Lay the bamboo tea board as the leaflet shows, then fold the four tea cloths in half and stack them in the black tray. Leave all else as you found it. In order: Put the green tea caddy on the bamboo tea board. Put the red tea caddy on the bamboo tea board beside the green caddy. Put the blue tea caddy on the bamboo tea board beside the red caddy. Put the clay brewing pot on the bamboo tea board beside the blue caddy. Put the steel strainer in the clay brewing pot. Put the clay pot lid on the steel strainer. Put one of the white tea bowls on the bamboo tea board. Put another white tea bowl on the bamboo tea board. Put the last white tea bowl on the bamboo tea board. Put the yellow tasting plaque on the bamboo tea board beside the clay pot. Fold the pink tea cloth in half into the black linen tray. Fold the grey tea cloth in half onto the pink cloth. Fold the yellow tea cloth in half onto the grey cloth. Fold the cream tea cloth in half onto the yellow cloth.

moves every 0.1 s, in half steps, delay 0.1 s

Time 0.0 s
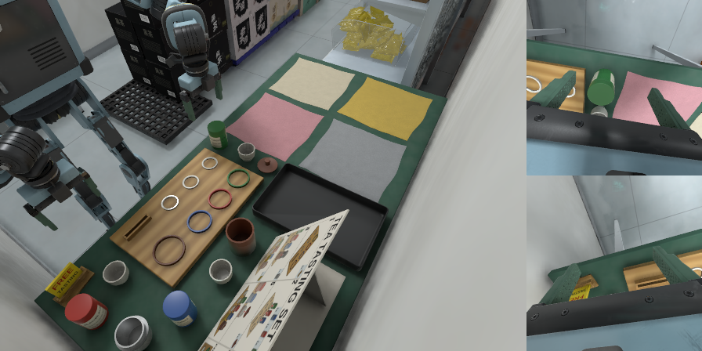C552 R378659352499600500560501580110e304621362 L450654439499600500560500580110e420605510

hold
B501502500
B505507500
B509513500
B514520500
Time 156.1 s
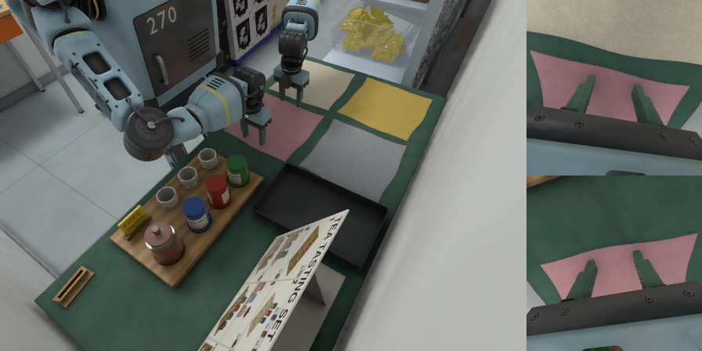C552 R486678428500600500418500558055e434615372 L517678474500600500581500442056e535599545

R500500500
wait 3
R500502500 L500502500
R500506500 L500506500
R500508500 L500506500
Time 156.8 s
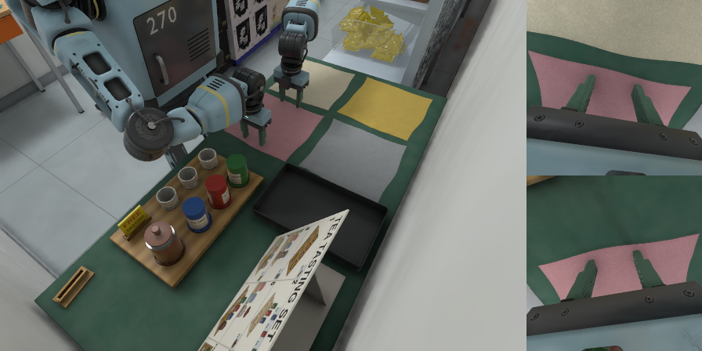C552 R486679428500600500418500558055e434615372 L517678474500600500581500442056e535599545

R500506500 L500506500
R500504500 L500506500
R500506500 L500506500
R500506500 L500504500
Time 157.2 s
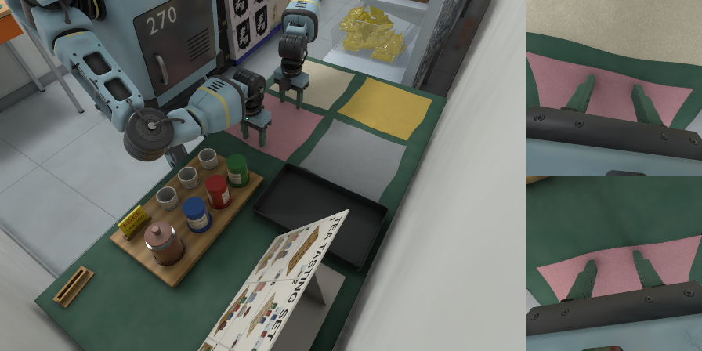C552 R486680428500600500418500558055e434616373 L517680474500600500581500442056e535600545

R500506500 L500506500
R500506500 L500506500
L500506500
R500504500 L500506500
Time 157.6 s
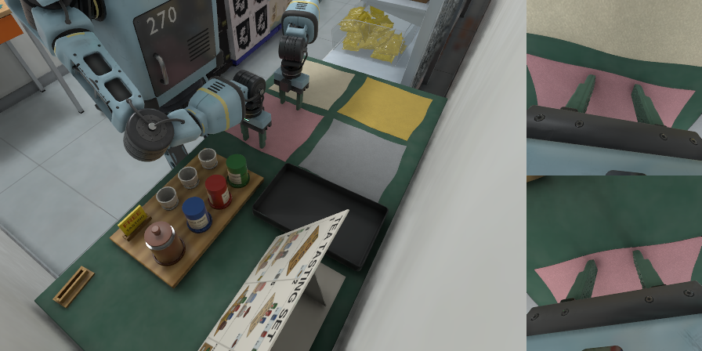C552 R486681428500600500418500558055e433616373 L517681474500600500581500442056e535600545

R500504500 L500506500
R500506500 L500506500
L500506500500500500497
hold
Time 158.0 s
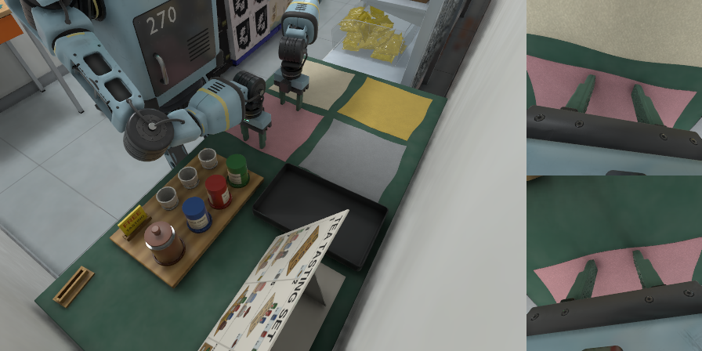C552 R486682428500600500418500558055e433616373 L517682474500600500581500442056e534601545

R500506500500500502493 L500506500498500498493
L502506498498500498500
R500504500 L502504498
hold
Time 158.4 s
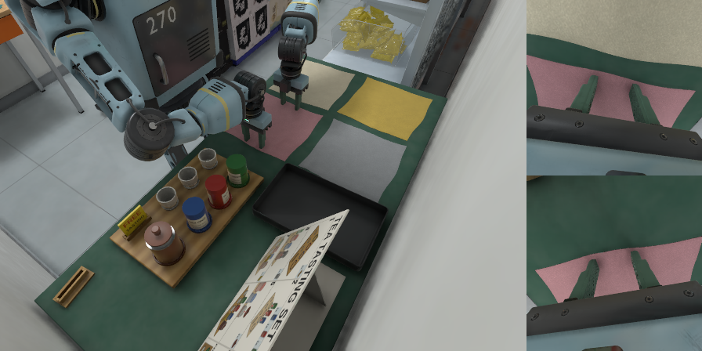C552 R486682428500600500418500558049e434616373 L517682474500600500581500442049e534601545

R498504500502500500495 L502504498500500498495
hold
R498504500500500500494 L502504500498500500494
hold
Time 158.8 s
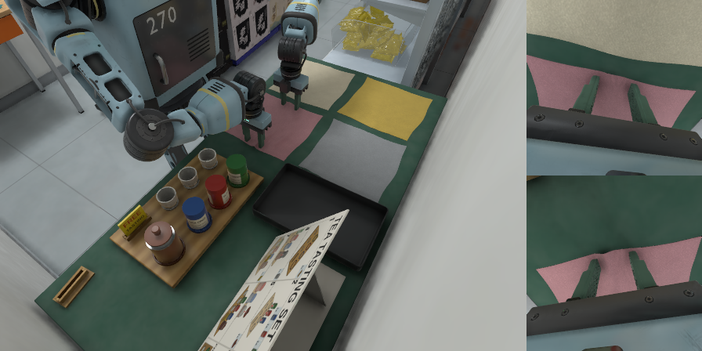C552 R486682428500600500418500558044e433616373 L517682474500600501581500442045e534601545

R500506500500500502495 L504504500498500498495
L504504500500500498500
R500506500500500500494 L502504500500500500494
hold
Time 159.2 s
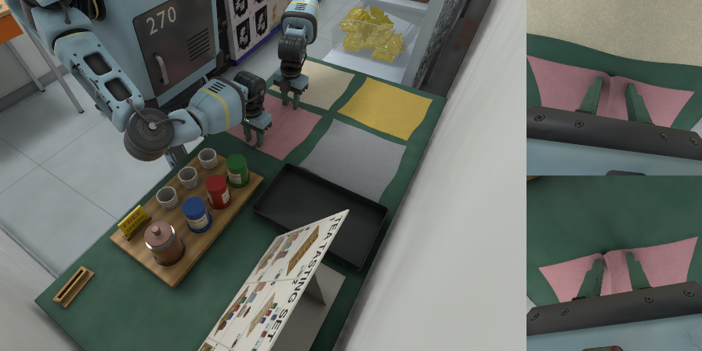C552 R486682428500600500418500558035e434616373 L516682474500600500581500442035e534601545

R498504500500500500494 L504506500500500498494
hold
R500506500500500502495 L502504500500500500494
hold
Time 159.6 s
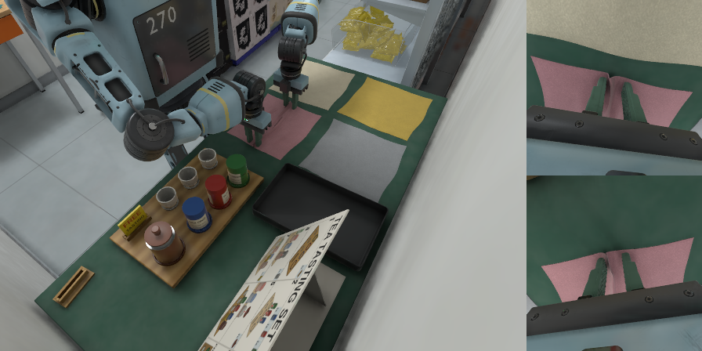C552 R486682428500600500418500557024e434616373 L517682474500600500581500442025e534601545

R500506498500500500494 L504504500498500498495
L502506500
R498506500500500500495 L502506500500500500495
hold
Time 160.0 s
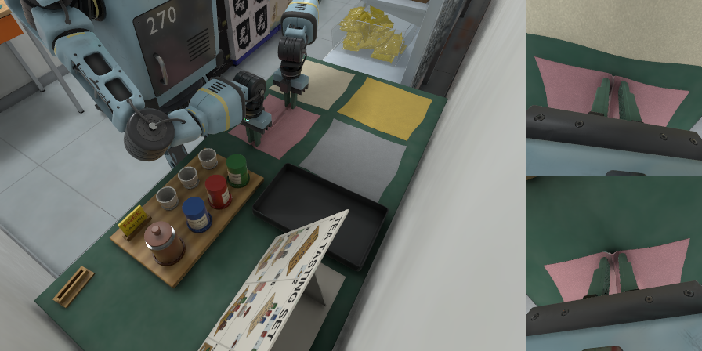C552 R486682428500600500418500557015e434616373 L517682474500600500581500442015e534601545

R500506498500500502497 L504504500500500500496
hold
R500504498500500500495
hold
